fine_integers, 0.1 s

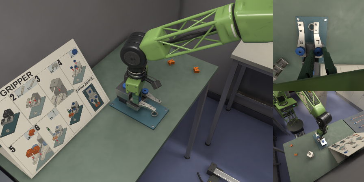R 1066 53 85, 0 0 -100, -3 100 0, 25. Base. Camera 821 670 844, 26 -63 -73, -93 -36 -1
106628,5318,8467,494,-31400,8,2467,0,0,0

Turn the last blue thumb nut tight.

106608,5341,8484,-5101,-30986,5,0,-6,3,0
